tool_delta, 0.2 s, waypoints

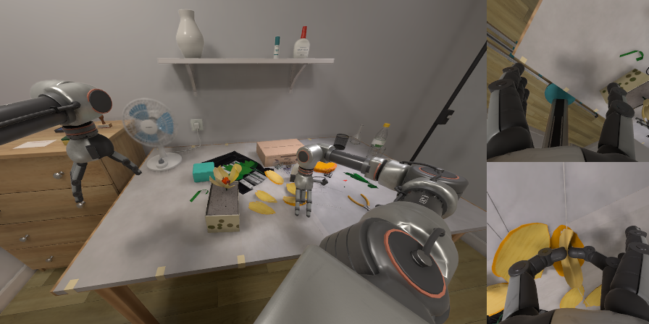R 260 552 544, -1 99 -10, -15 -10 -98, 1, tips 0 -11 129, 23 90 139, 0 8 130, -23 90 139. L -402 307 383, 0 100 0, 71 0 71, 126, tips 0 76 145, 23 -74 147, 0 -74 147, -23 -74 147. Base. Camera 561, 0 53 85, 100 0 0

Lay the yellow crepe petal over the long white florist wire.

R500500500500500500520t500490500i500512490m500511501r500512490 L500500500 B500500500
